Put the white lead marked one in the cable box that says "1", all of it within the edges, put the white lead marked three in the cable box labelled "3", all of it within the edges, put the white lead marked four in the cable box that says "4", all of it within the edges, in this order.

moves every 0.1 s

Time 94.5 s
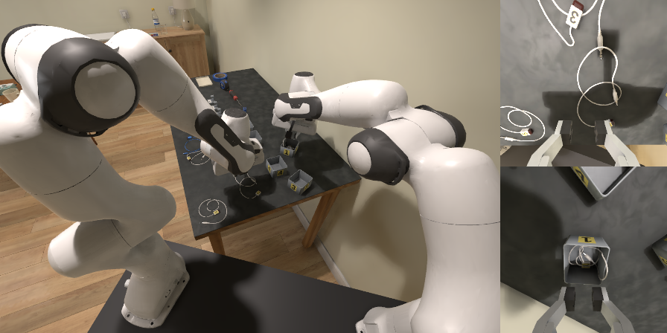C547 R550652443500600500408499540019e579569331 L490661391500600500593500537026e438530325

R500480500500505500500
R500491500500503499500
hold
hold
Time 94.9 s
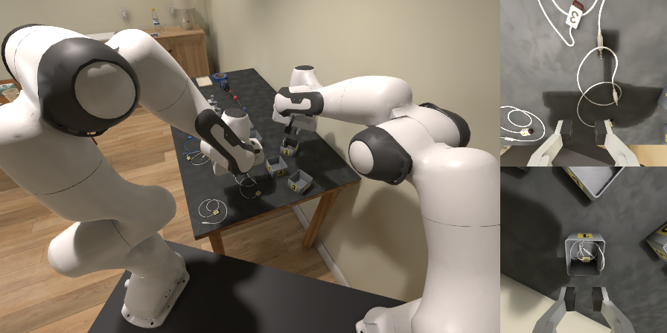C547 R550648443500600500410500544019e579568330 L490661391500600500593500537026e438530325

hold
R497502502
R492507505
R486514509499501500500
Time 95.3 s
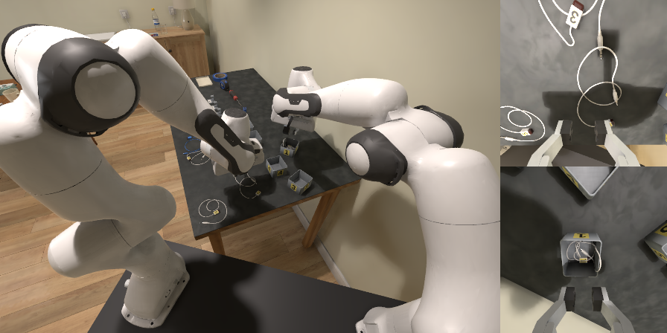C547 R548650445500600500410500544019e578570331 L490661391500600500593500537026e438530325

R482521511500502500500
R485527509
R490529505
R496523503
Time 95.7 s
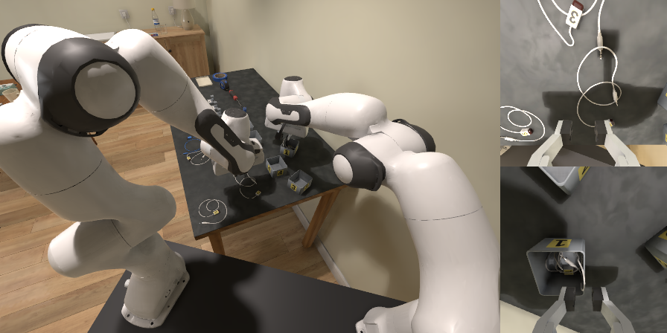C547 R542661448501600500411501545019e576582336 L490661391500600500593500537026e438530325

R499514501
R500505501
hold
hold
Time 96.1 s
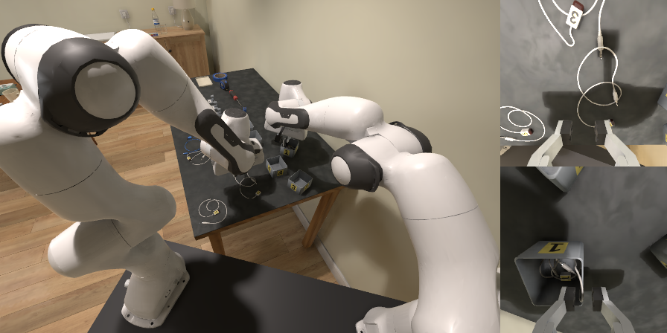C547 R542664448500600500411500545019e576584337 L490661391500600500593500537026e438530325

hold
R500500500500501500481
hold
hold
hold
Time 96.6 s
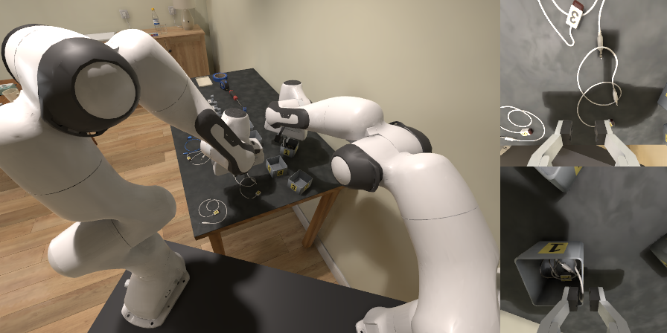C547 R542664448500600500411500546002e576584337 L490661391500600500593500537026e438530325

hold
hold
R500499500
R502496499500504500500
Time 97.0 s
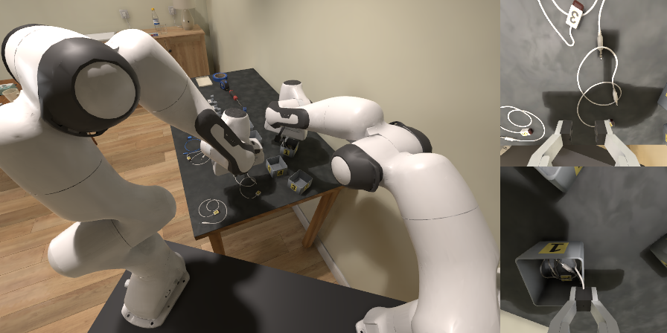C547 R542664448500600500411500546000e576583336 L490661391500600500593500537026e438530325

R505492497500510500500
R511493494500524501500e497484493
R515498490500538501500
R515502490500545500500
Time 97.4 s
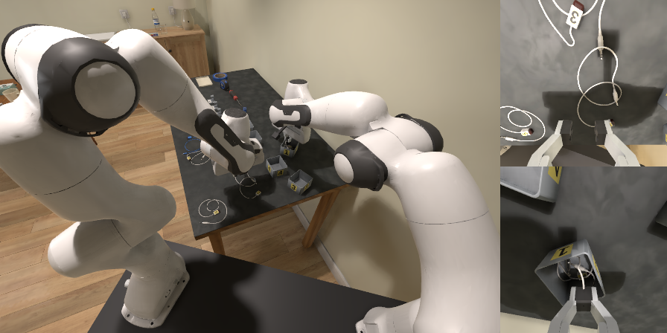C547 R547662445499600500440499580000e575577334 L490661391500600500593500537026e438530325

R511503493500546499500
R505505497499546499500
R501507499500546500500
R501509500500545500500
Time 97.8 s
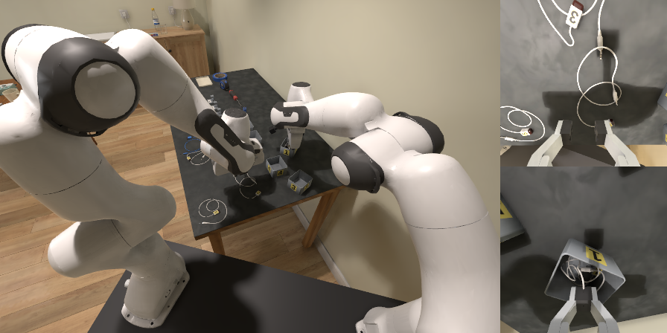C547 R549664444500600500508500600000e572575332 L490661391500600500593500537026e438530325

R500510499500545499500
R499511500500545499500e488509499
R499512500500545500500e488510499
R500512500500544500500
